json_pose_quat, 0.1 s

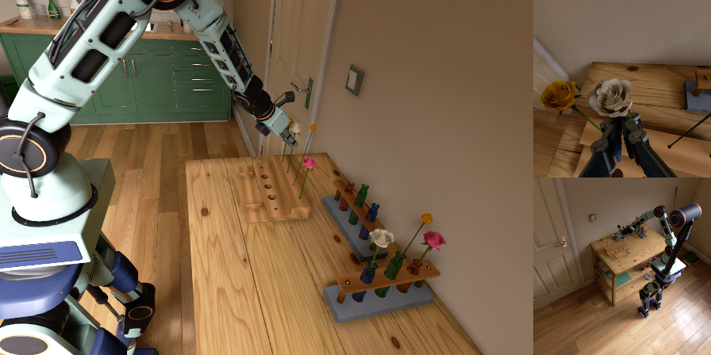R 626 278 1020, 62 28 -73, 42 -91 1, 3. Base. Camera 319 -539 1491, 22 78 -58, 97 -21 9
{"arm": {"position": [0.626, 0.278, 1.020], "rotation": [0.073, -0.909, -0.202, -0.359], "gripper": 0.003}, "base": [0.000, 0.000, 0.000]}

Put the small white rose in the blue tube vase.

{"arm": {"position": [0.626, 0.278, 1.038], "rotation": [0.074, -0.908, -0.202, -0.359], "gripper": 0.000}}
